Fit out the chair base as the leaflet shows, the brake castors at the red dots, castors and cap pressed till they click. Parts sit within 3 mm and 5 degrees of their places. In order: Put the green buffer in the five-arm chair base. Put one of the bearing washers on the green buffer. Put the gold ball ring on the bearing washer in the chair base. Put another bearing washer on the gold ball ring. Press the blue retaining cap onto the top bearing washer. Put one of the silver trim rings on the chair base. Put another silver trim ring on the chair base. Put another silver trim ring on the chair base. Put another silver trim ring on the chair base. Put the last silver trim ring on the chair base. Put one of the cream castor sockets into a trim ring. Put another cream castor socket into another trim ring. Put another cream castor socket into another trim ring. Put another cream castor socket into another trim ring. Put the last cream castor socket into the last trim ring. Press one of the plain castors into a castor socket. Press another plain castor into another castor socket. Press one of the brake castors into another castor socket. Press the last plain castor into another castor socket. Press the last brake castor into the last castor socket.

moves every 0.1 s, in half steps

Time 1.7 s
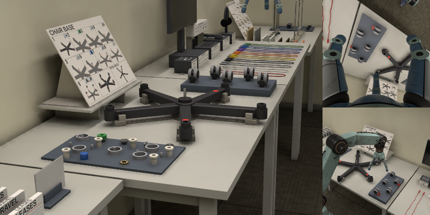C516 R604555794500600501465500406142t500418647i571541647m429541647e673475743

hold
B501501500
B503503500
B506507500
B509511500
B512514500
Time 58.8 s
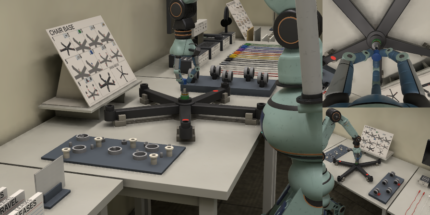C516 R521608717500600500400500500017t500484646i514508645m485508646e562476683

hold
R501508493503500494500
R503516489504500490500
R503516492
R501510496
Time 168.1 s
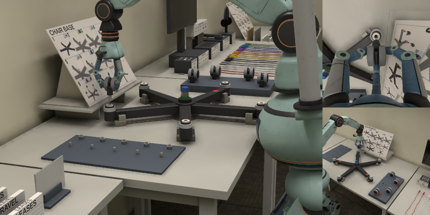C516 R458607703499600498435500576036t500473646i524514646m480513645e528503671

R497506494499504499500
R497512489497506500500
R497512489t501531483m526484484
R499506496
R499506499
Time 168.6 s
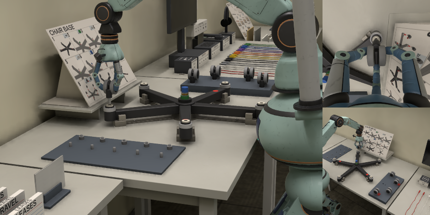C516 R457609701499600497437501577036t500473646i524514646m480513645e527504671

R500510500
R500514500t501531483m525484485
R500516500
R500512500
Rt501531483i464472471
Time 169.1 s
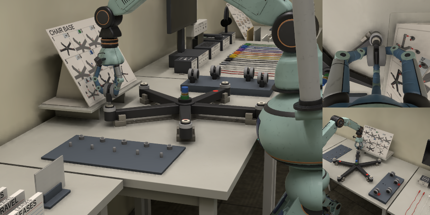C516 R457612701499600497437501577037t500473646i524514646m480512645e526506671

hold
hold
R500508500
R500518500501500499500t501531484i465472472m524484486
R500522500
R500518500
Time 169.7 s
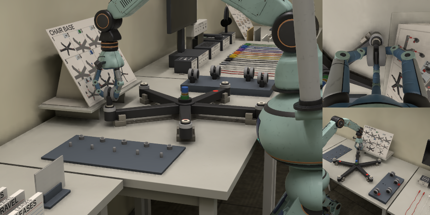C516 R457615701499600497437502577037t500473646i524514646m480512645e525507671

R500520500t501531483i464472471m524485486
R500524500t501531483i465472472
R500524500t500531484i463478474m532481477
R500520500
R499512501
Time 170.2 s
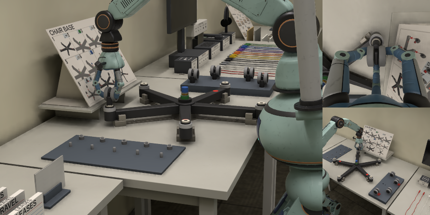C516 R457615701499600498437501577036t500473645i524514645m480512644e525507671

R499502501
R499496501
R499492501
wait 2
Rt500524489i471483483m524486485
Rt500509497i489494496m509495496
Rt500499500i501500500m499500500
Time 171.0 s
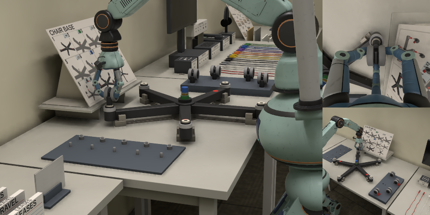C516 R457615701499600498437501577037t500472646i524514646m480512645e525507671

Rt500497500i502501500m498501500
Rt500496500i504502500m496502500
Rt500495500i505503500m492505501
Rt500495500m491506501
Rt500497500m493504501
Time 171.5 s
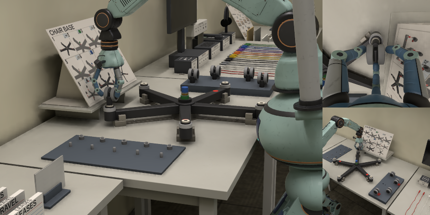C516 R457614701499600498437501577051t500465646i530517646m473516646e526507671

R501498499t500499500m497502501
R501486499t500501500
R500470500t500500501i501500500m499501500
R500454500
R500444500t500499500
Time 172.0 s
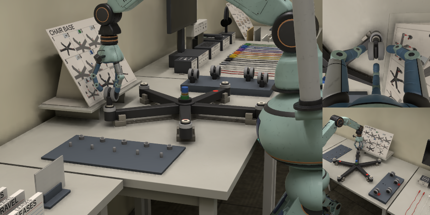C516 R457608701499600498437501577056t500464647i531518646m469518646e527504670

R500448500
R500462500
R500482500
hold
R500500500
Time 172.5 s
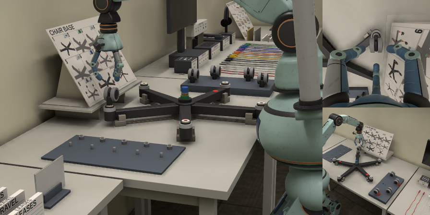C516 R457600701499600498437501577057t500463646i531518646m468518646e529500669

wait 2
B499499500
B499496500
B498492500
B498488500
B497485500
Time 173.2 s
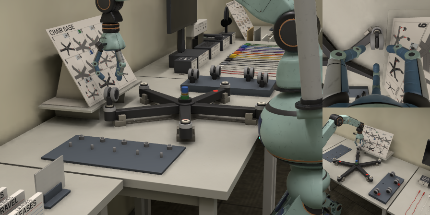C516 R459600704499600498437501577057t500463646i531518646m468518646e531500672

R501500501 B497483500
B496480500
B495478500
B494475500
B494472500
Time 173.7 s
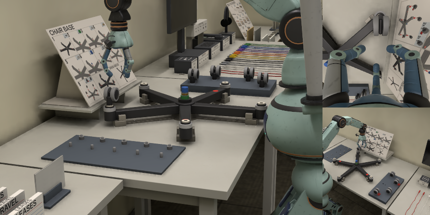C516 R466600715499600498437501577057t500463646i531518646m468518646e537500682

B494470500
B494468500
B493466500
B493465500
B493464500
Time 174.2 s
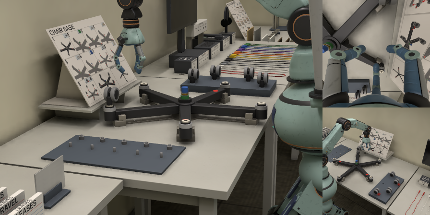C516 R476600730499600498437501577057t500463646i531518646m468518646e547500697

B493463500
B492461500
B492460500
B492460500
B492460500
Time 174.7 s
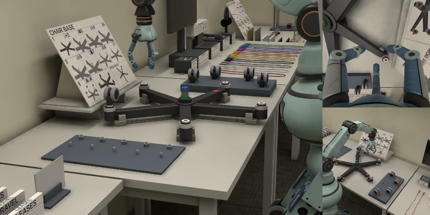C516 R487600749499600498437501577057t500463646i531518646m468518646e558500715

B492461500
B492461500
B492462500
B492463501
B492464501
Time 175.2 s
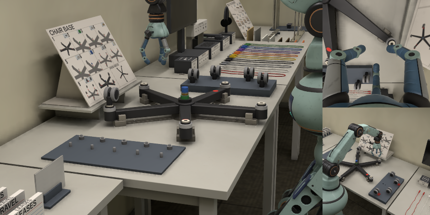C516 R498600767499600498437501577057t500463646i531518646m468518646e569500734

B493466500
B494468500
B494470500
B494471500
B495474500
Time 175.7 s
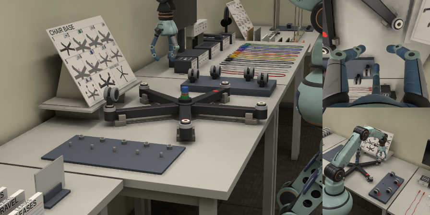C516 R507600781499600498437501577057t500463646i531518646m468518646e578500748

B495476500
B496479500
B496482500
B497485500
B497488500
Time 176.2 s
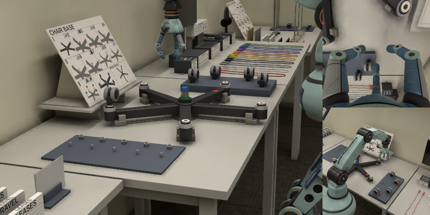C516 R512600790499600498437501577057t500463646i531518646m468518646e584500758

B498492500
B499495500
hold
hold
hold
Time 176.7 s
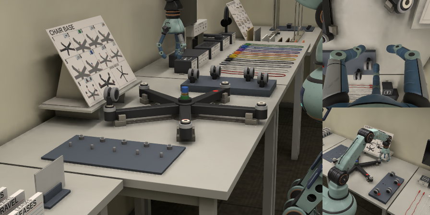C516 R513600792499600498437501577057t500463646i531518646m468518646e585500760

hold
hold
R511506514
R522514528
R536522548
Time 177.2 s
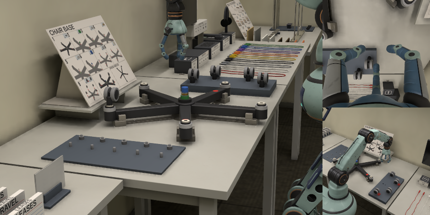C516 R516602796499600498437501577057t500463646i531518646m468518646e586500761

R548526563503500500500
R556530571
R559532574
R556534571501498499500
R550534563
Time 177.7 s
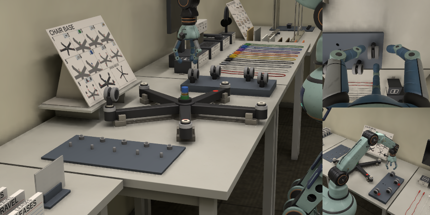C516 R531610815500600499436501577057t500463646i531518646m468519646e591501771

R538530547503500500500
R524524530
R511514514
hold
hold
hold
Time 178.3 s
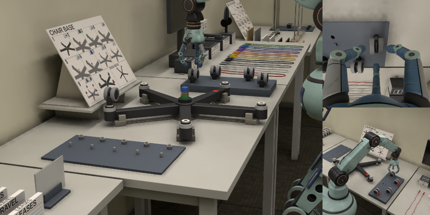C516 R536615820500600500436500577057t500463646i531518646m468519646e592503775

R499512496
R496526493500498500500
R494538494
R497542497
R500536500
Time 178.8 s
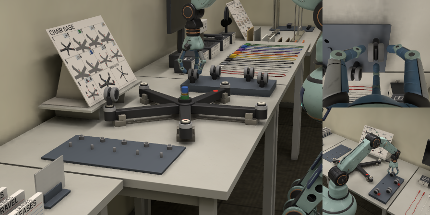C516 R535623819500600500436500576057t500463646i531518646m468519646e590507776

R500526500t500506500i495497500m504497500
R500514500t500512500i490494500m509494500
Rt500512500i490494500m509494500
Rt500502499i497498499m503499499
Rt500512494i484490492m514492493
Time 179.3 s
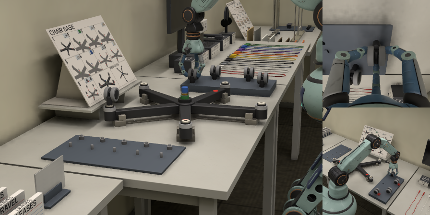C516 R535625819500600500435500576043t500470647i526515647m475515646e589508777

R500502500t500524488i470482481m528484483
Rt500530485i464479475m534481478
R500496500i466478476m531483480
R500480500t500530485i465477475m531483480
R499462499
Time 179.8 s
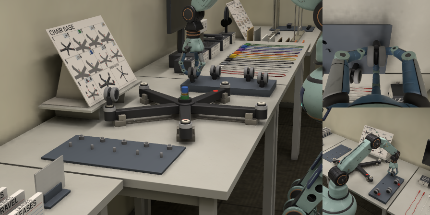C516 R535623819500600500435500576037t500473645i523515645m479512644e589508776

R489454491
R473452479i465476475
R451462461
R431468447
R421476437
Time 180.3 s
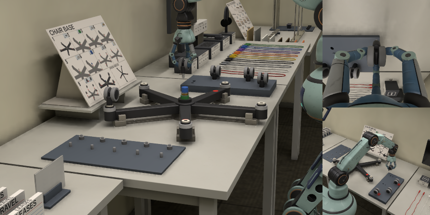C516 R525613811500600500435500576037t500473645i523515645m479512644e587505770

R418480434
R417482433i466475475
R418484434
R416484431499498501500
R417484433
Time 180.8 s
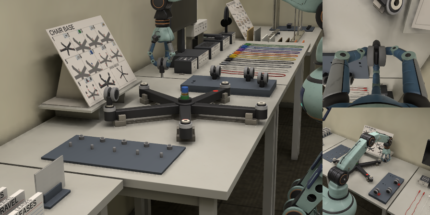C516 R500607791500600500435500576037t500473645i524515645m479512644e578513762

R421486437
R428492444
R445498456i466474474m530483481
R463504469
R483502486
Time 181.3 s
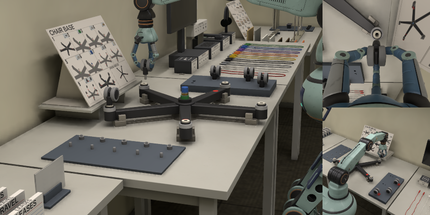C516 R486607779500600500435500576037t500473645i524514645m479512644e569530755

hold
hold
hold
R496508493497500500500t500530484m529483482
R493512484494502500500
R494512486496502499500
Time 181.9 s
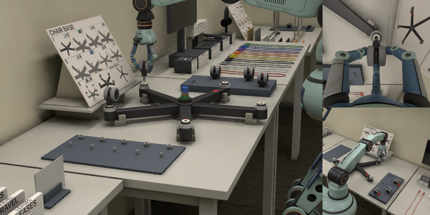C516 R485608777500600497435502576037t500473645i524514645m479512644e568533755

R497506494
R499508499
R500508500
R500514500i465473474m528484483
R500516500
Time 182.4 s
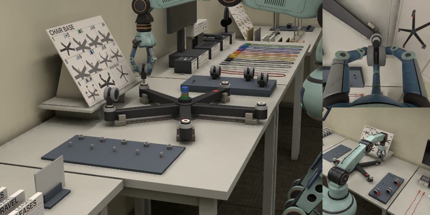C516 R484611777500600497436502577037t500473645i524514645m479512644e567535755

R500512500
hold
hold
hold
R500510500t501531483i465473472m527483483
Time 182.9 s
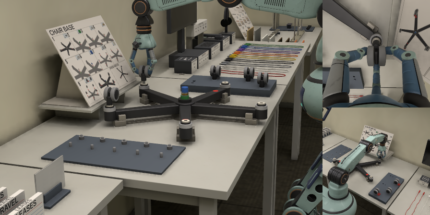C516 R484612777500600497436502577037t500473645i525514646m480513644e567536755

R500520500501502501500
R500522500
R500518500t501530484m527484484
R500520500
R500524500t501530484i466474474m526484484
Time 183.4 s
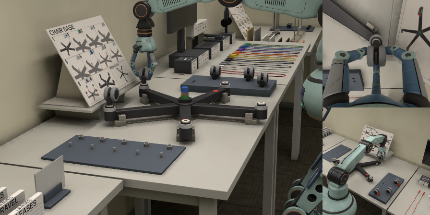C516 R485615777499600498436501577037t500473645i524514645m480512644e567536755

R500524500
Rt500530485i464480476m531482479
R497512500
R497502500
R497498500
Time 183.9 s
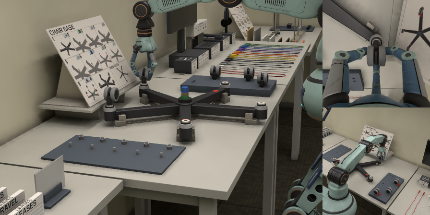C516 R485615777499600497436501577037t500472645i524514645m480512644e567536755

R497494500
hold
R499494501
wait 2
Rt500516494i480488491m517490492
Rt500501500i499500500m501500500
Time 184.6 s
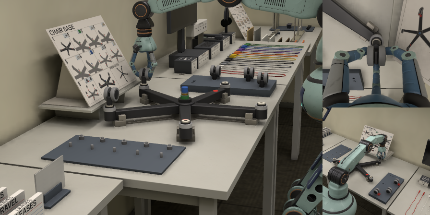C516 R485615777499600498436502577037t500472645i524514645m480512644e567535755

Rt500498500i502501500m498501500
Rt500496500i503502500m497502500
Rt500497499i503502499m497502499
Rm498502500
Ri501501500
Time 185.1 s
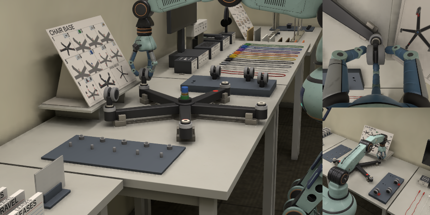C516 R484614777499600498436501577047t500467645i528517645m476514644e567535755

hold
R501492499t500498501i502501501m495503501
R501474499i503501501
R500456500t500497501m494503502
R501444501
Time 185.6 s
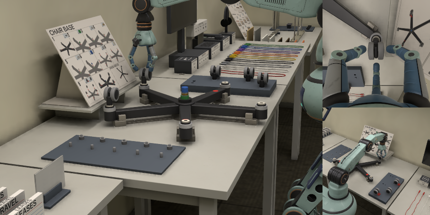C516 R485607777499600498436501577054t500465646i531518646m470517646e568533754

R510450513
R522464531
R541484550
R555496567501500499500
R564504574
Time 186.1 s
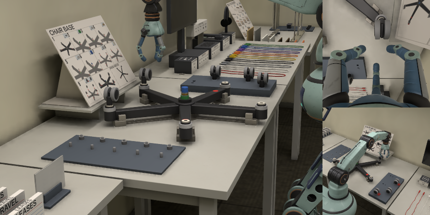C516 R494601789499600498436501577056t500464646i531518646m469518647e573521759

R569510575
R572512573
R573514571
R574512567
R579512566501500499500
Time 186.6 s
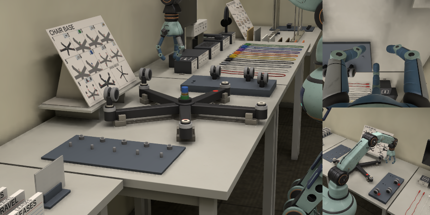C516 R514605808499600498436501577056t500464646i531518646m469518647e583509768

R580514561
R584514560
R584514557
R586514553
R589516550501500499500
